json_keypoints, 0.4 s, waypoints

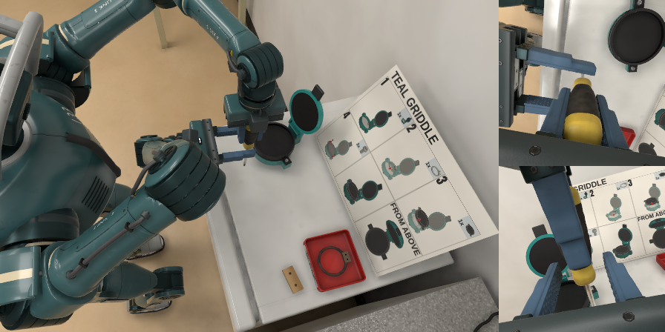R 441 23 1055, 99 -1 -14, -1 -100 0, 50. L 447 21 1083, -5 -4 -100, 100 0 -5, 29. Base. Camera 328 -354 1743, 14 41 -90, 97 -23 4
{"right": {"points": [322.2, 23.6, 1071.7, 441.3, 58.0, 1055.4, 440.8, -12.4, 1055.1]}, "left": {"points": [453.1, 26.2, 1203.1, 471.3, 21.2, 1082.1, 422.5, 21.0, 1084.7]}, "base": [0.0, 0.0, 0.000]}

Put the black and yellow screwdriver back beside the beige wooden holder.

{"right": {"points": [322.4, 24.0, 1071.8, 441.3, 33.0, 1055.4, 441.1, 12.3, 1055.3]}, "left": {"points": [453.1, 26.3, 1203.4, 457.0, 21.2, 1083.1, 436.6, 21.1, 1084.2]}, "base": [-0.1, -0.2, 0.000]}
